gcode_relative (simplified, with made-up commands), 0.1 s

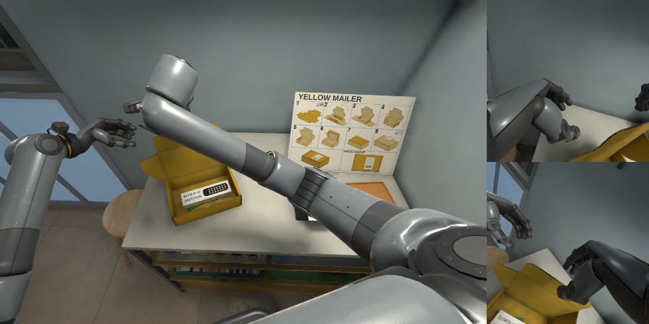R 619 15 312, 10 0 -99, 99 4 10, 34, tips 17 22 123, 26 72 124, 6 72 124, -15 73 121. L 671 166 251, 3 -82 -57, -100 -4 -1, 44, tips 17 -17 124, 26 -77 125, 6 -77 125, -15 -77 121. Base. Head -17 50. Camera 124 -22 693, 61 -19 -77, -29 -96 0

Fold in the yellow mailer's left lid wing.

T1 G91 G1 X0.5 Y1.0 Z0.0 A0.0 B0.3 C0.0 S34.0
T2 G91 G1 X1.5 Y-4.4 Z-17.4 A-1.3 B0.0 C0.2 S43.8
